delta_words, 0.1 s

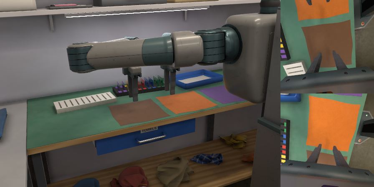R 136 457 1289, 0 100 2, 36 2 -93, 50. L -51 459 1217, -1 100 3, 36 3 -93, 48. Base. Camera 534, -1 34 94, 100 4 0

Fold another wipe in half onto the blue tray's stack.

R left 43 down 8 near 23 tipnear 1 L left 44 down 7 near 23 tipnear 1 B500500500
